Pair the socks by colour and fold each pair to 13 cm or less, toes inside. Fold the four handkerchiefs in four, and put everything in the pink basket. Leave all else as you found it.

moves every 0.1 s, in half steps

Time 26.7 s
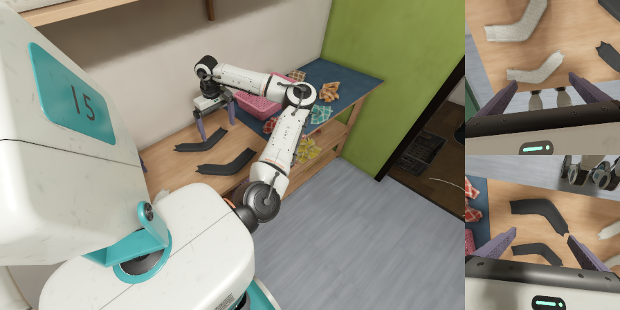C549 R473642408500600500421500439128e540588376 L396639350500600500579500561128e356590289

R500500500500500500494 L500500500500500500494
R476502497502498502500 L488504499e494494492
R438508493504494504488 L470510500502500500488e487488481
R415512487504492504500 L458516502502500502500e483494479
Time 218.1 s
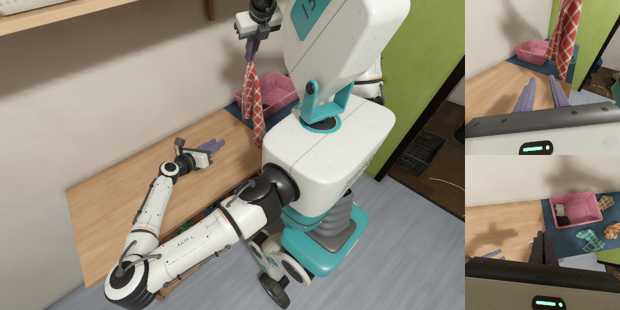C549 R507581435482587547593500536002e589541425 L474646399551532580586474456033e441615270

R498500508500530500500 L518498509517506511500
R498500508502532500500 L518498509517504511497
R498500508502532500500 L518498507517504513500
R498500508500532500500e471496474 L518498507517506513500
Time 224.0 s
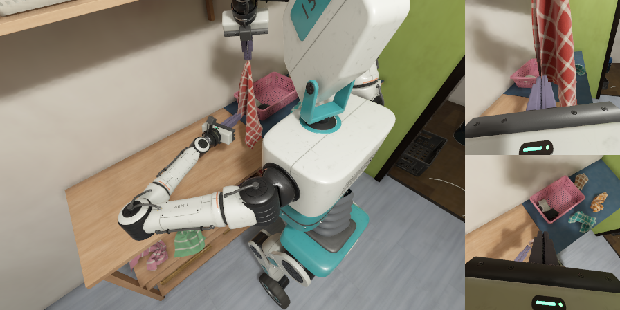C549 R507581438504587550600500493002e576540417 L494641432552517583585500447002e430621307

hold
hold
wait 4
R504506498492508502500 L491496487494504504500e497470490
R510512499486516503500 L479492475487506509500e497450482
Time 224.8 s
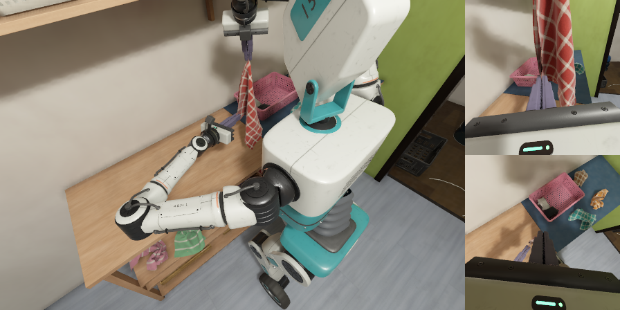C549 R507582438505588546599500489002e576540417 L493640430553521582584500445002e430618306

R514516499484518503500 L476490469483508513500
R514516497484518503500 L478490469483508511500
R512516497482518503500 L476488469483508511500
R514516495482518503500 L478486467483508511500
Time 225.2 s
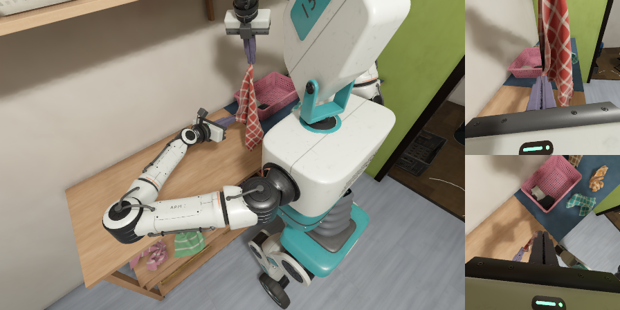C549 R510585438508593535597501477002e577541421 L488638424555534576581501441002e430609301

R514518495484518503500 L480484467483508511500
R516518495484518503500 L482482467483510511500
R516520495484518505500 L482480467483510513500
R518520495484518507500 L482478467485508513500
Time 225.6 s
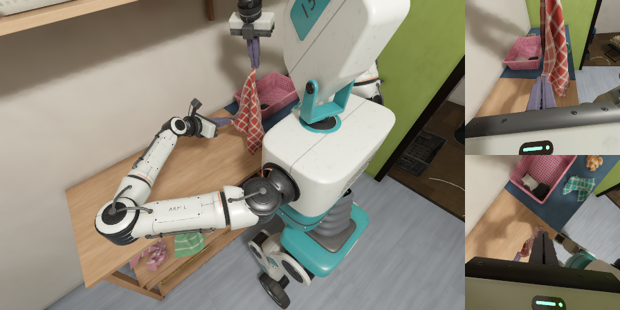C549 R514590436509597521592500462002e580543426 L483633415556549566576500435002e431603297

R520522495483518509500 L484476463485508513500
R520522493485518509500 L484474461485508513500e506468492
R518522493486518507500 L484470463485508515500
R518522493486520507500 L486468463485508515500
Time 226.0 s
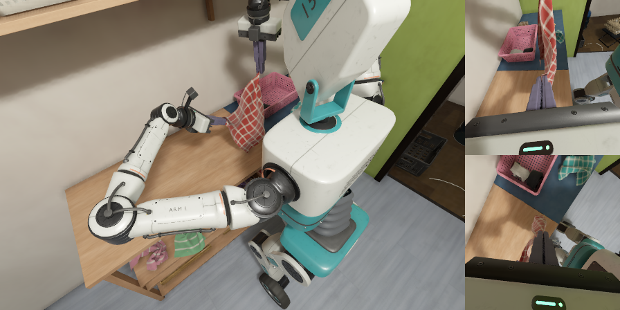C549 R518595435504600509586501449002e588544431 L479627407553562557573501431002e432596295

R517524491484520507500 L490470465483508513500
R515522489483518509500 L492470468483510513500
R513522489485518509500 L492470470485508513500
R511522489487518509500 L494470472487508515500
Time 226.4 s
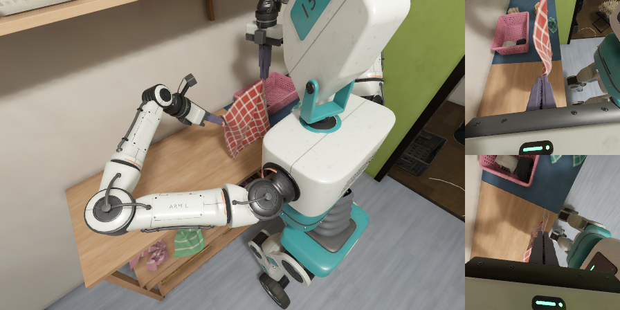C549 R521600432498600497578500437002e596547436 L477620400549574546568500427002e433591296

R509522488489518511500 L496470472487508515500
R509522488489518511500e539524526 L495470474487508513500
R511522489487518511500e537528528 L497470476487506513500
R509522490487518511500 L497470478487506515500
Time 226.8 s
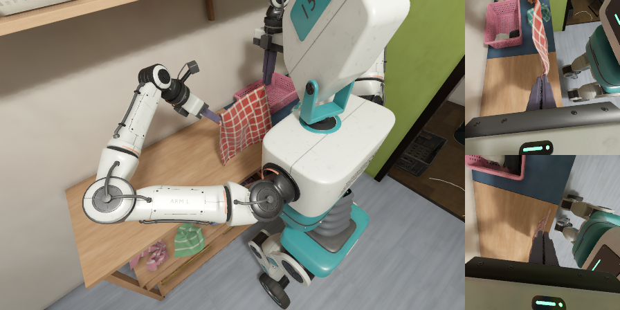C549 R523605430488599489568501427002e604551440 L476614394543583537565500424002e434584299

R509522490489518511500 L499468480487508515500e513460521
R507520490489516509500 L499470480487508513500
R504512494494510506500 L501482488492504508500
hold
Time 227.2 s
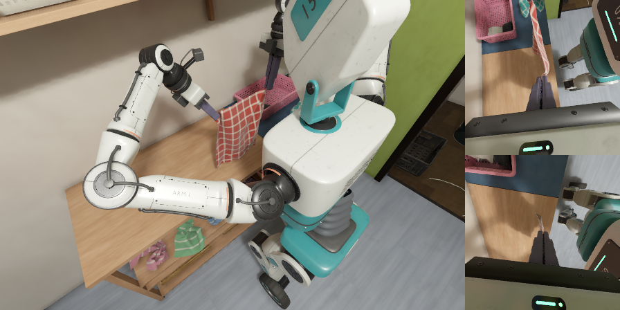C549 R525609428481597485561500421002e611554443 L476609391537588529561500421002e437578303

R500500500500500500500 L498500500500500500500
hold
R500500500
hold
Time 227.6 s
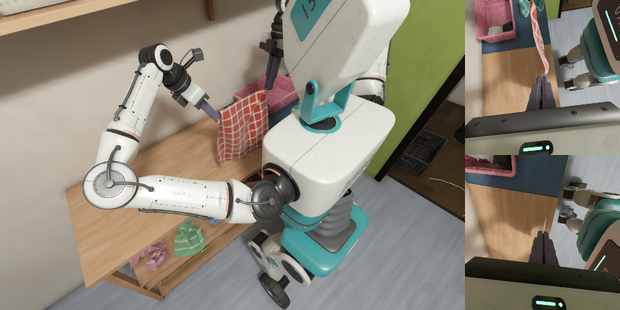C549 R524609428481597485561500421002e611555443 L476608391537588529561500421002e437577303

hold
hold
hold
hold
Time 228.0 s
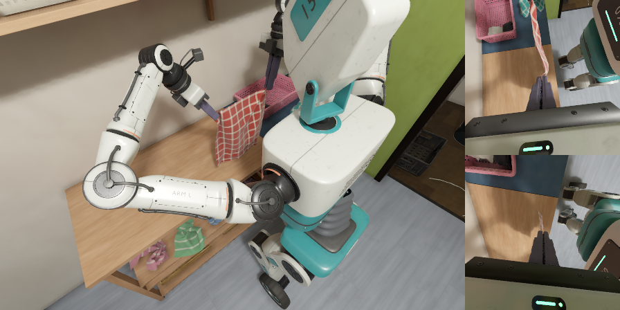C549 R524609428481597485561500421002e611554443 L476609391537588529561500421002e437578303

hold
hold
hold
hold
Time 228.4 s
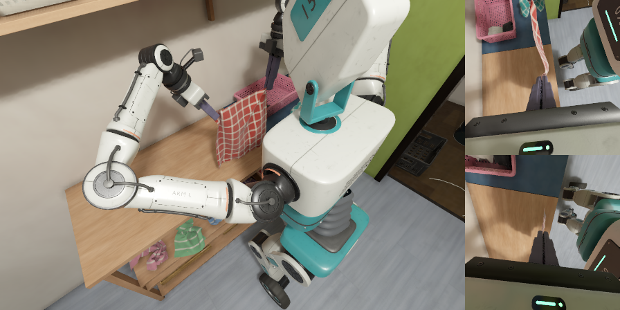C549 R524609428481597485561500421002e611554443 L476609391537588529561500421002e437578303

hold
hold
hold
hold
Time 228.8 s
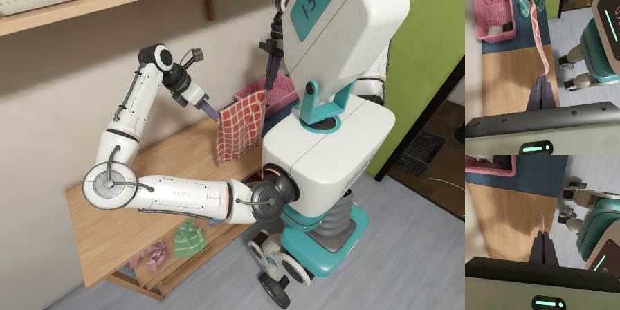C549 R524609428481597485561500421002e611554443 L476609391537588529561500421002e437578303

hold
hold
hold
hold
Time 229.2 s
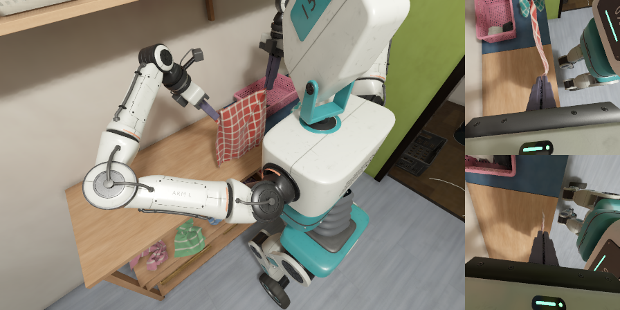C549 R524609428481597485561500421002e611554443 L476609391537588529561500421002e437578303

hold
hold
hold
hold
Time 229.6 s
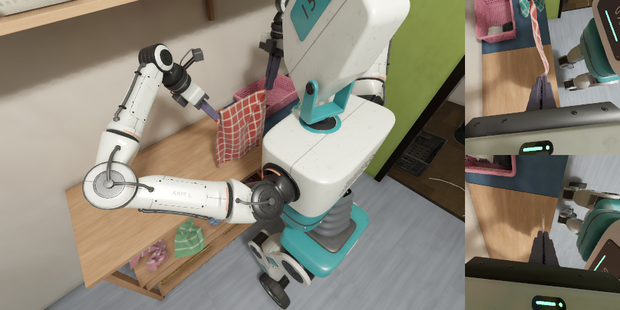C549 R524609428481597485561500421002e611554443 L476609391537588529561500421002e437578303

hold
hold
hold
hold
hold
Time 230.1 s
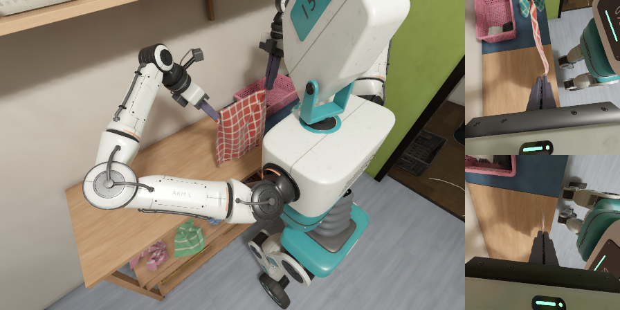C549 R524609428481597485561500421002e611554443 L476609391537588529561500421002e437578303

R498520504 L498524502500500502500
R496540508 L496546506
R491546510500500498500 L491552510498500502500
R489542511 L489546511
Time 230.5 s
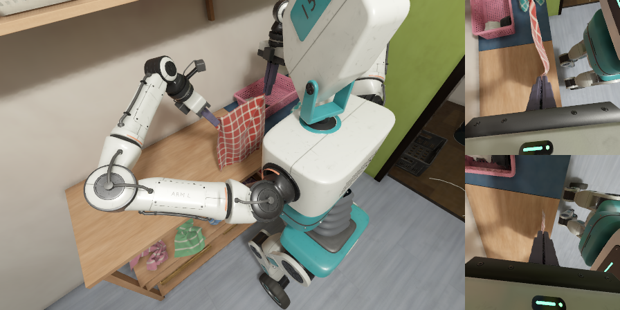C549 R523617430482597485561499421002e611556445 L475618392536589528561500421002e435580304

R489540513502500498500 L487542513498500502500e496508508
R489536515 L487538515498500504500e497502510
R487530519502500500500 L485532519e497504514
R485528521 L485528521498500502500e497504518
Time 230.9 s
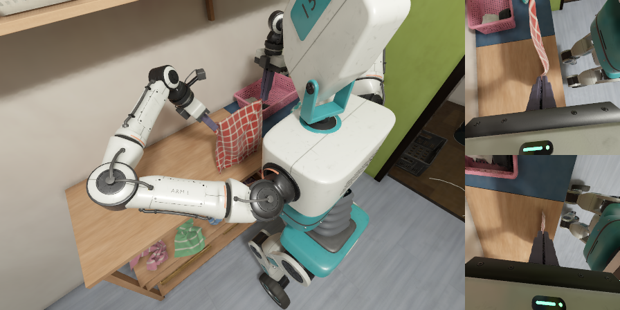C549 R520624434483598486561500421002e608558447 L472626396534590527561500421002e434582306

R481524525 L481524525498500502500
R478522529502500498500 L479520527498500504500
R476522529 L476522529
R474524529 L476524531500500504500
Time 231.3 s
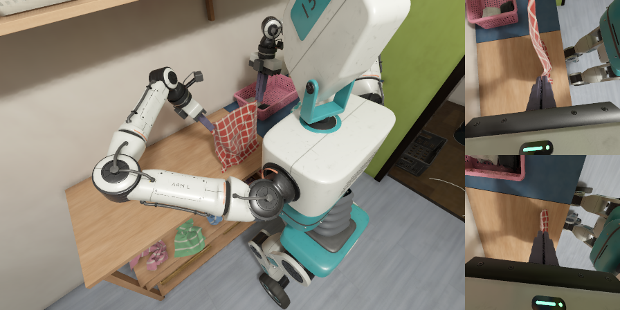C549 R516629440484598487561500421002e602559449 L467631402533591525561500421002e434583312

R476528533504502502500 L476528531502500506500
R474532535508502504500 L474530533504500508500
R472534535510500507500 L472534535506500508500
R472534535508500506500 L472536537506500508500e499508516
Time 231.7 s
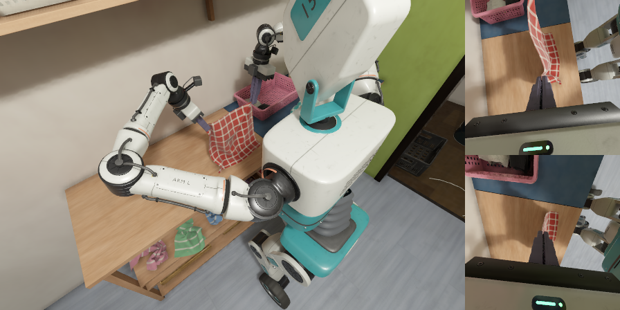C549 R510637447481598492561506421002e598561451 L461638410528592527561505421002e434585317

R472536537508500504500 L472538537506500508500e501504518
R472538539508500504500 L470538538506498508500
R470538536510500507500 L470538536506498508500
R472538535510500507500 L472538535508500508500
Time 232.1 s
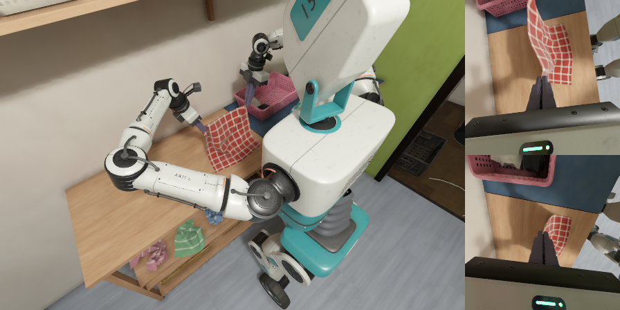C549 R503645455477597498561513422002e593564453 L455646418522593531561512422002e434587322

R474536533510500507500 L474536533507500510500
R476536531510502507500 L474536531507500510500
R476536531510502507500e485524513 L476536531507498510500
R476534531510500507500e487526515 L478536531507498510500
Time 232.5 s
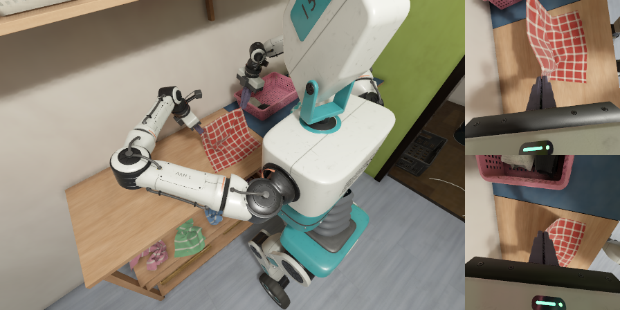C549 R498653462473596505560521423002e589568455 L450654425515592536560520423002e433590325

R478536529510500507500 L478534531507500510500
R478534529510500507500 L478534529507500510500
R479534527510500507500e485522509 L479534527508498508500e501508512
R481532525510500507500e489528513 L481532525508498508500e501506510
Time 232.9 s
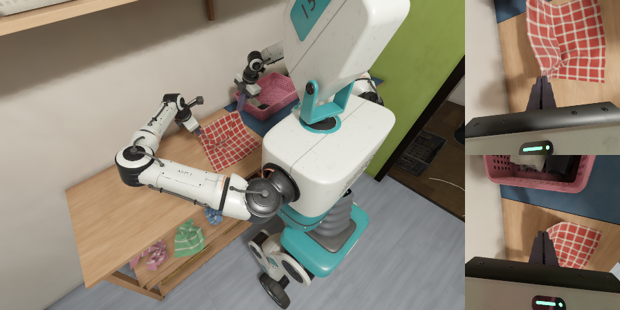C549 R494660468469595511559528424002e586573457 L446661430509591540559528424002e433593329

R489520515e495518510 L487518515
Re500506504 L496506504502500502500
hold
hold
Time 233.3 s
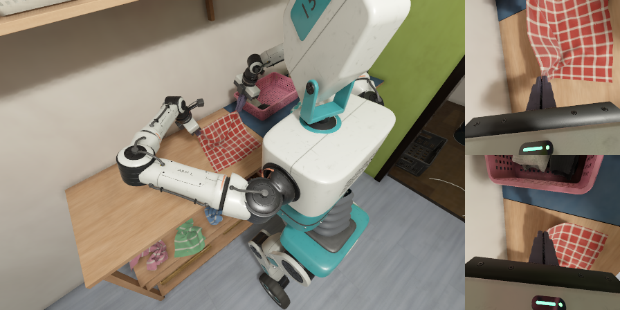C549 R492662470468594513558531425002e585575459 L444664432507590542558531425002e433594329

hold
R500500500
hold
hold
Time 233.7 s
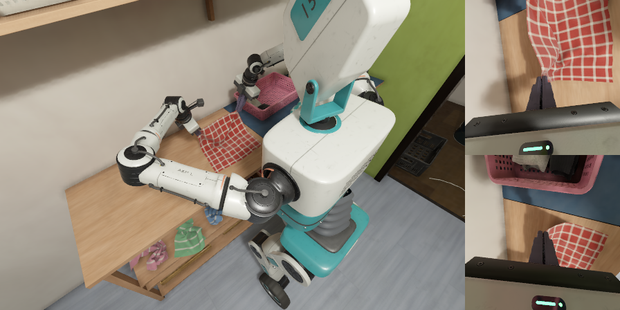C549 R492662470468594513558531425002e585575459 L444664432507590542558531425002e433594329

hold
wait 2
R498500502 L488500495
R496498504 L479498489
R496498502 L479498489
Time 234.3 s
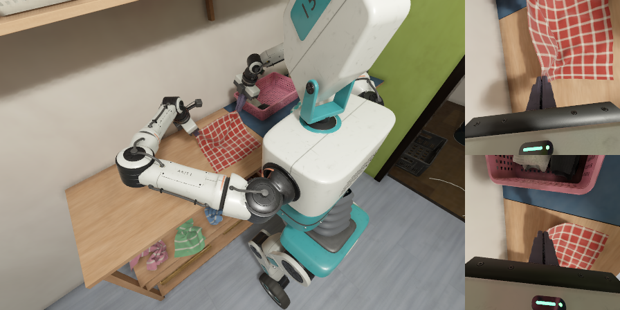C549 R492662470468594513558531425002e585575459 L442663431507590542558531425002e433594328

R498498500502500500500 L486498491
R506498494504500502500 L499498488502500504500
R513498485506500504500e520498501 L511496483506498508500
R519498473508500506500e530502506 L521496475506498508500
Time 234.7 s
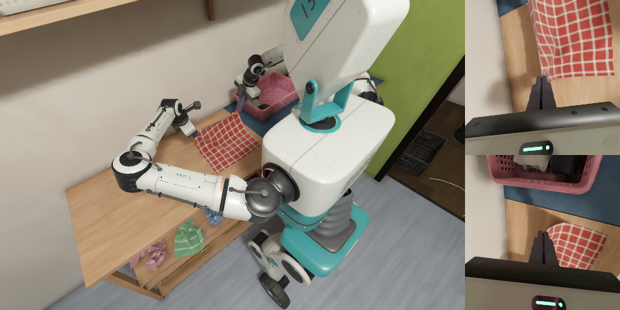C549 R493662469466593515558533426002e587575459 L441663428504590544558534426002e432594324

R526498465508500506500e532496502 L528498465506500506500
R530500462506500504500e532498502 L530498462506500506500
R532502460506500504500e532508506 L530500460504500508500
R528504465506500504500e528512508 L526502465504500506500
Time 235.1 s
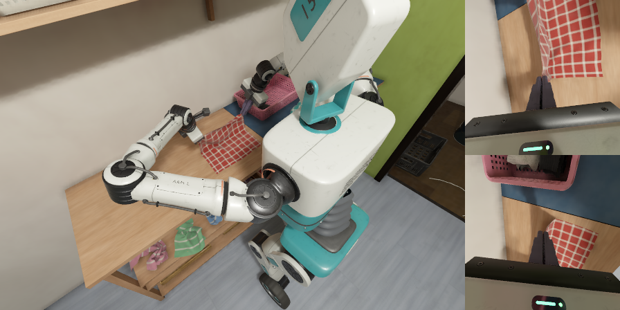C549 R499662460462590521556540428002e594575459 L447662420498588548556540428002e432592316

R520510465e523548523 L524506471504500504500
R518512469502500502500e526608541 L521510473504500502500
R521514475504500504500e530644542 L521514473504500502500
R525516479506500504500e525648527 L523516473504500502500
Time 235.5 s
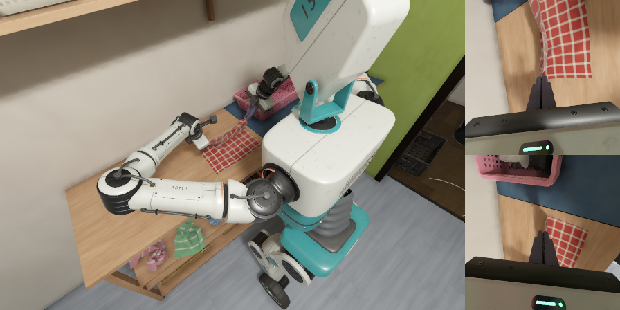C549 R504664453460589523556543429002e600595466 L452664414496586551555544429002e431592310

R523518475506500504500e511636511 L524520471504500504500e501504488
R524524469506500504500e508630498 L524526467504500504500
R526530467506500504500e505616488 L524530465504500504500
R524530469e505594484 L524530467504500502500
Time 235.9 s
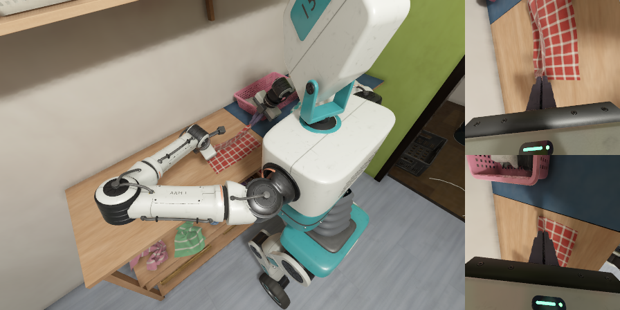C549 R510669447457586527554548431002e603623467 L457670407493584554554548431002e431595305

R522528471504500502500e505574482 L521528473504500502500
R519532473504500502500e507564480 L519532475504500502500
R517534475504502504500e509556480 L519534475504500502500
R515534477504500504500e515548481 L517534477504500502500
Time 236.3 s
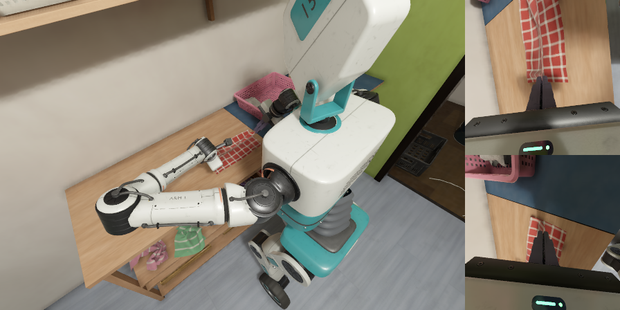C549 R514676442455584529552551432002e604637463 L462677401492582556553552433002e430600302

R513530481e513540481 L515530483502500502500
R509518490502500500500 L508518492
R502506496 L502506498
hold
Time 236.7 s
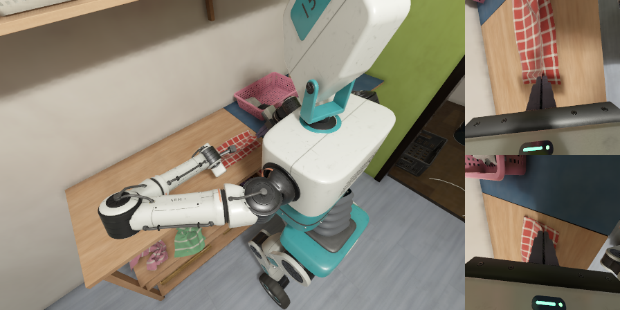C549 R516680439454584531552553433002e606643460 L464681399491582557552553433002e430602301

hold
hold
R506522494502490494500 L504518494
R511540489505480488500 L507534488
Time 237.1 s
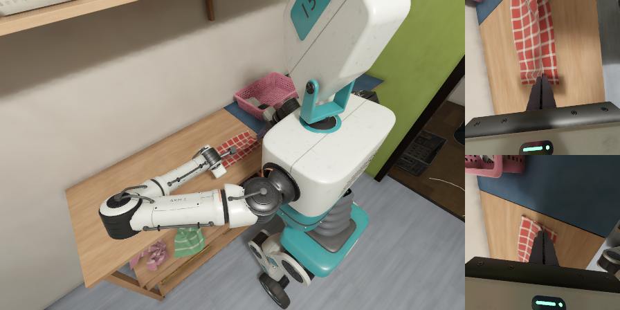C549 R517683438456585529557552436002e606643460 L465684398491582557552553433002e430603301

R509538488505476486500 L507534488
R506524492505478488510 L504522492500500500510
R504512496502486492508 L502510496500500500508
R502502498500496496516 L502502498500500502516
